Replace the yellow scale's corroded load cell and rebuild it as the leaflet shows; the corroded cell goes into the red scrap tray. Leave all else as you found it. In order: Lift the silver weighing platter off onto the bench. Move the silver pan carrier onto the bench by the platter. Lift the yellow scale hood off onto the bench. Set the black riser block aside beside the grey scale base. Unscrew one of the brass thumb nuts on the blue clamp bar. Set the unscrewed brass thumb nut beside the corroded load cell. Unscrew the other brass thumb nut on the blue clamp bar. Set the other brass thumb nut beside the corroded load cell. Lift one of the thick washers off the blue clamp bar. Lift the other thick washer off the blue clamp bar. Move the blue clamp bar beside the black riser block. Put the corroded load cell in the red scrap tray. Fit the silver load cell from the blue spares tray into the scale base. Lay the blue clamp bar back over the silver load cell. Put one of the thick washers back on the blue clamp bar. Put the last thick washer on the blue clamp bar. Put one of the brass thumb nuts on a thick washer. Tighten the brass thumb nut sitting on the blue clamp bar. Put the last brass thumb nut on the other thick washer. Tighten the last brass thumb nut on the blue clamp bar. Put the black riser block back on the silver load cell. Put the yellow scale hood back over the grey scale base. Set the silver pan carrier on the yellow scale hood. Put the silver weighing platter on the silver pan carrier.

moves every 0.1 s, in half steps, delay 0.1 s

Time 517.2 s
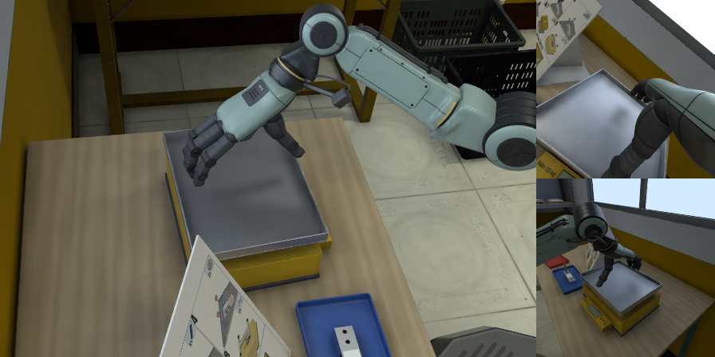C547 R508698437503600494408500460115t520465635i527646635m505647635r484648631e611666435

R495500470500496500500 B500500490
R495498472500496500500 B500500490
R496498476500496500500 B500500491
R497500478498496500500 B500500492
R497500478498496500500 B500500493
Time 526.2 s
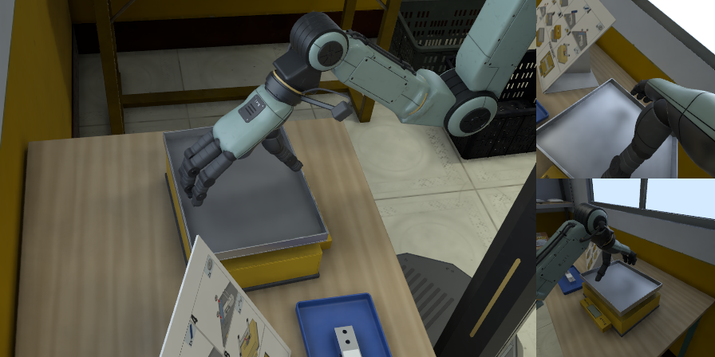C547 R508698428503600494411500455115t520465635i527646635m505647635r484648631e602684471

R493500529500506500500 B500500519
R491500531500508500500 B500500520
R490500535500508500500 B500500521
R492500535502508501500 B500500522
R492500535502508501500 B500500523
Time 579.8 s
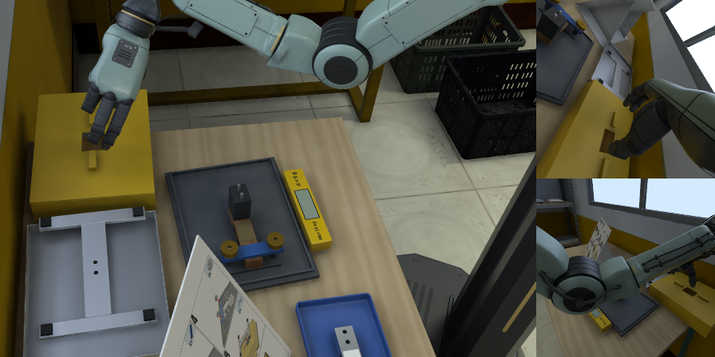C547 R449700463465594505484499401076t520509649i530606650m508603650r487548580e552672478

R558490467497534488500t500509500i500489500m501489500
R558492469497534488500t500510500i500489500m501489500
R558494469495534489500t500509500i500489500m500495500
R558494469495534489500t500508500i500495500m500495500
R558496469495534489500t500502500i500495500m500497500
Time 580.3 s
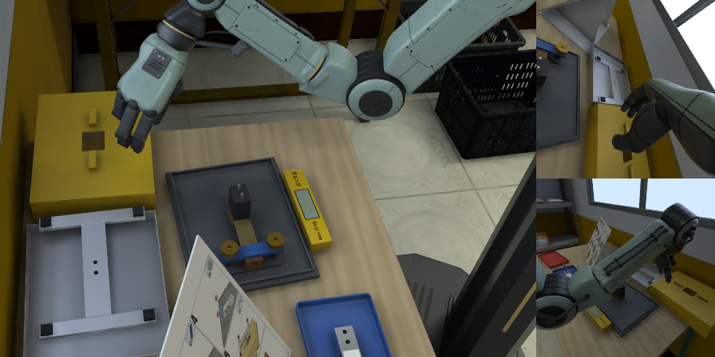C547 R466697455478597511452499412047t520523649i530589650m508589650r487548580e566681471

R559498471494534491500t500503500i500496500
R559500471494534491500t500503499m500498499
R559500471493534489500t499501500i500499500m500499500
R559502471492534492500t500501500
R559506471492534492500
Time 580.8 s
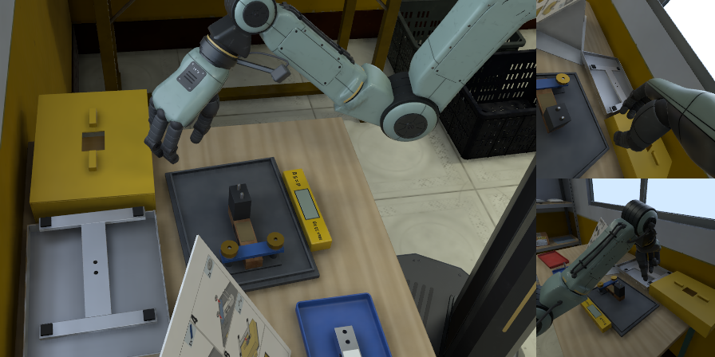C547 R483697447490599510425500433039t520527649i530585650m508585650r487548580e582688467

R559508471492534492500
R559510471490534494500
R559514471490534494500
R557520474490532494500
R543526481493524496500
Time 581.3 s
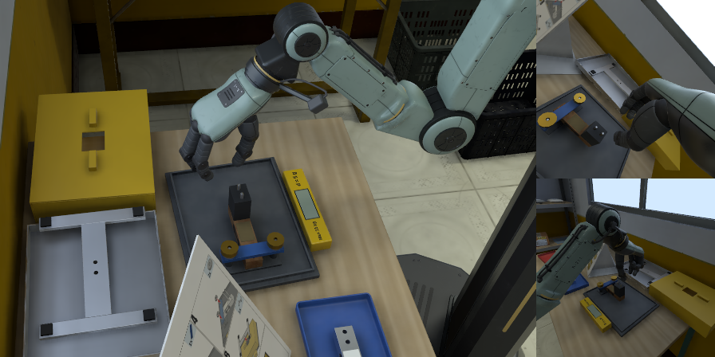C547 R500700438498600503408500462039t520527649i530585650m508585650r487548580e599691466

R526528488495514497500
R511518493498506499500
R502508500
hold
R500500500
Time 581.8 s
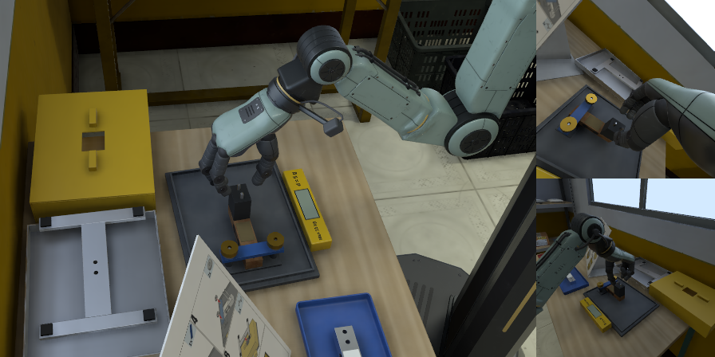C547 R505704436500600500404500471039t520527649i530585650m508585650r487548580e604692467

hold
R497500503 B499500501
R493500504500502500500 B497500502
R491498506 B495500504
R488498509 B493500506
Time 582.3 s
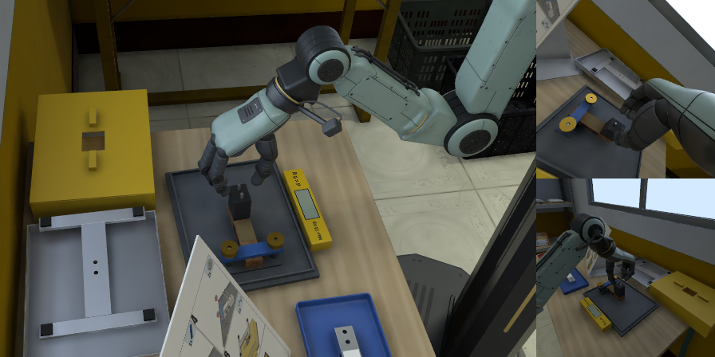C547 R505704436500600500404500471039t520527649i530585650m508585650r487548580e604692466

R484500510 B491500507
R479500513500502500500 B490500508
R476500520 B489500509
R473500523502504500500 B487500511
R471500524 B486500511
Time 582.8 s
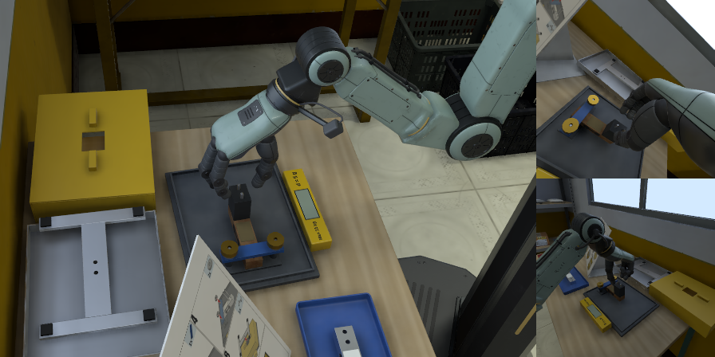C547 R505704434501600500405501470039t520527649i530585650m508585650r487548580e605691463

R469498524500504502500 B485500512
R467498526500504502500 B484500512
R468500528500504500500 B484500512
R466500531500506500500 B485500512
R468500530 B485500512
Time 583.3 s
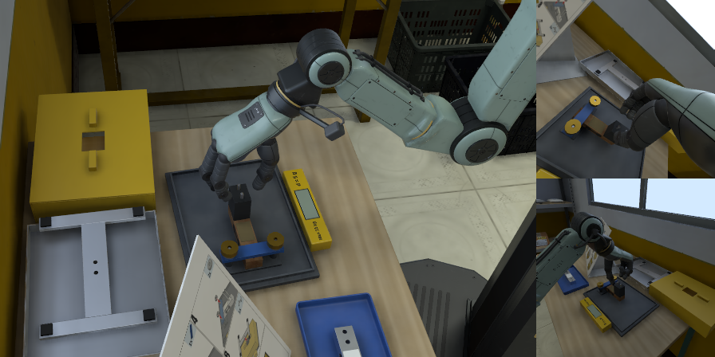C547 R506704433501600500405501470039t520527649i530585650m508585650r487548580e606690459

R468498528500504502500 B486500512
R470500528500506502500 B487500511
R474500527 B487500510
R476500526500504500500 B488500509
R479500526500504500500 B490500507
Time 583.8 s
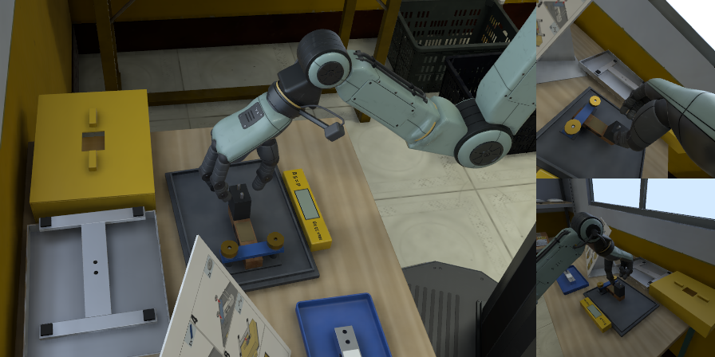C547 R506704433500600500405500470039t520527649i530585650m508585650r487548580e607689456

R482500521500504500500 B492500506
R484500518 B494500505
R489500515500502500500 B496500503
R495500512500502500500
R498500509
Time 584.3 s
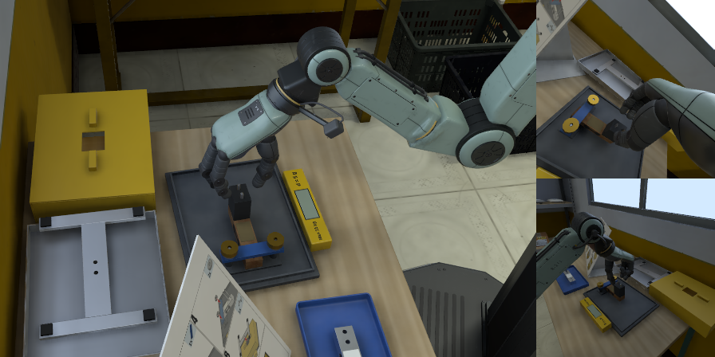C547 R506704435500600500404500471039t520527649i530585650m508585650r487548580e608688456

R499500506500502500500
hold
hold
R500500500
hold
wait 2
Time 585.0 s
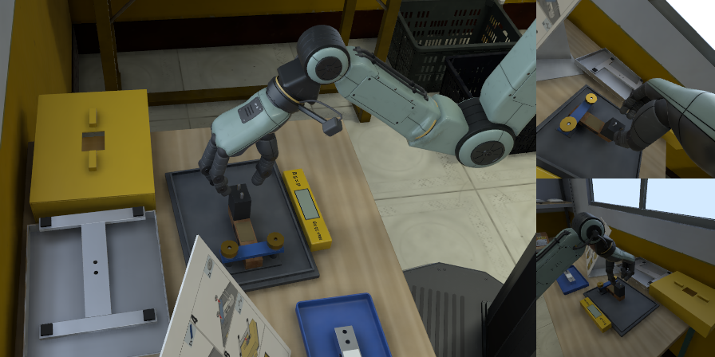C547 R505704436500600500404500471039t520527649i530585650m508585650r487548580e608688456

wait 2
R502526500
R501550498500502500500t500502500i500498500m500498500
R500548498t500505500i500494500m500494500
R500534500t500509500i500491500m500491500
R500520502t500511500i500490500
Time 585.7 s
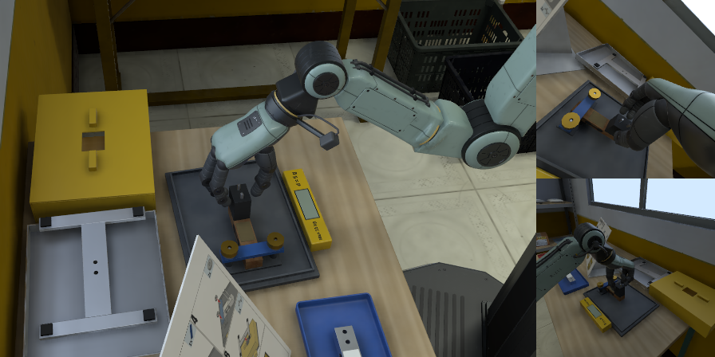C547 R505713436501600500404501472032t520530649i530582650m508581650r487548580e612689456

Rt500501500i500494500m500498500
Rt500507498i500497499m500496498
R500502500t502522493i499490496m499490495r500500497
Rt503535487i498484494m499484493r500500496
Rt504537485i497483494m499483493
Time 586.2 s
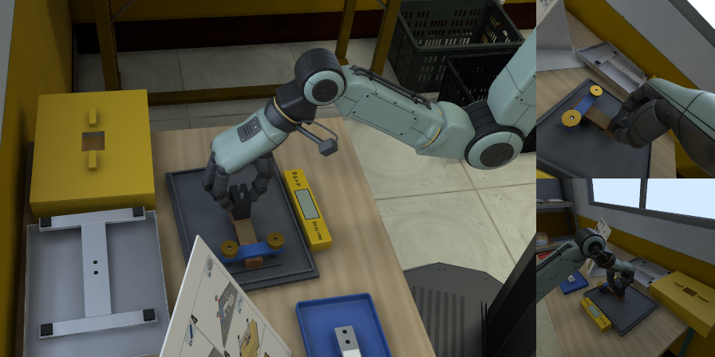C547 R505715436500600500404500472024t520533649i531577650m508577649r487548578e612689457

Rt504538485i497482494m499482493r500500496
hold
R500498500t504536485i498481493r500500497
R500482500r500501497
R500460500
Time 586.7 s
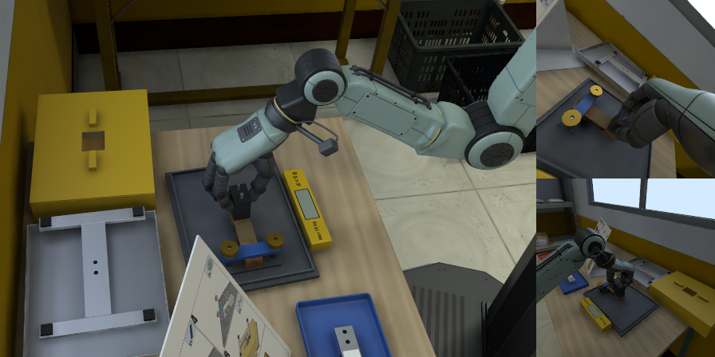C547 R506714436501600500404501472023t520535648i531577650m509577650r487548573e612689456

R500434500m498481492r500501497
R500420500
R498426500t504536486r500501497
R499444504
R496466515
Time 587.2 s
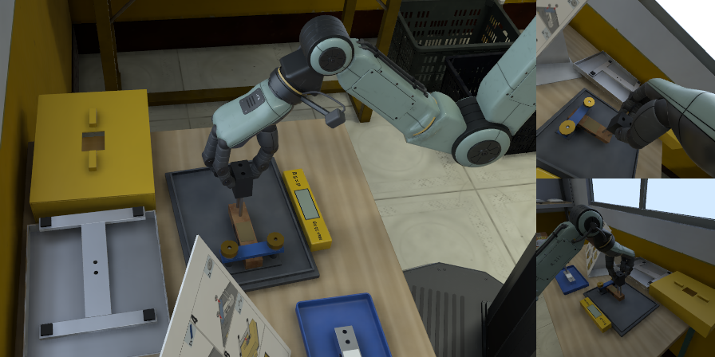C547 R505696436500600500404500472023t520534648i531577650m507577650r487550568e603687456

R491486531m500482492r499501499
R484508551
R480528569
R480546577
R481560575
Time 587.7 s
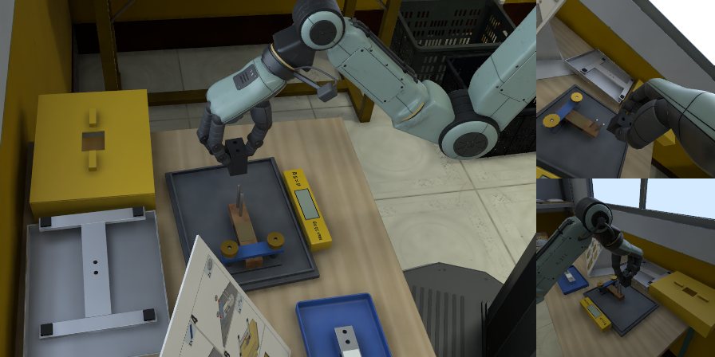C547 R501698449501600500404501472023t520534648i531577650m508577650r486551567e602686461

R484568561
R487570546
R492568527
R498562509
R500546502502502501500
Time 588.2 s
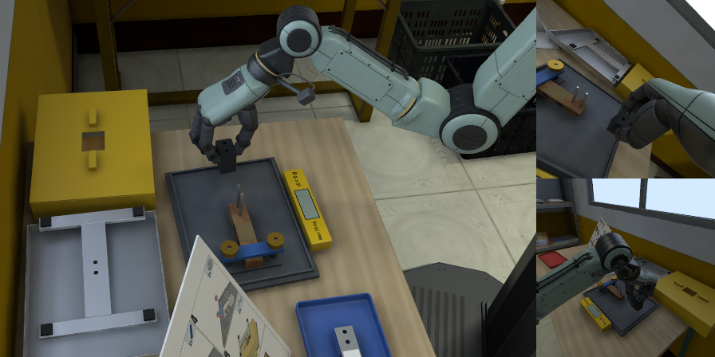C547 R498716462501600499404501472023t520534648i531577650m509577650r486551567e606687463

R502528500
R501512498
hold
hold
Rt502519494i498490497m499491496
